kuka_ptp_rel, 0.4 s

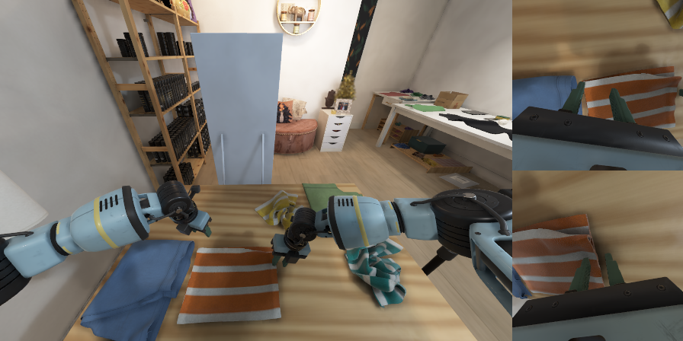R joints 99 31 -115 96 -93 48 65, 453 -102 322, 0 27 -96, -1 -96 -27, 28. L joints 85 39 -80 98 -115 76 36, 530 167 409, 23 -12 -97, -39 -92 2, 46. Torso joints 480. Base. Head -3 34. Camera 150 -4 919, 82 -4 -57, -5 -100 0

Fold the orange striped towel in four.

R: PTP_REL {A1 3.91, A2 2.85, A3 2.01, A4 4.23, A5 2.33, A6 3.82, A7 0.26}
L: PTP_REL {A1 -0.03, A2 0.00, A3 0.01, A4 -0.12, A5 0.04, A6 -0.06, A7 -0.11}
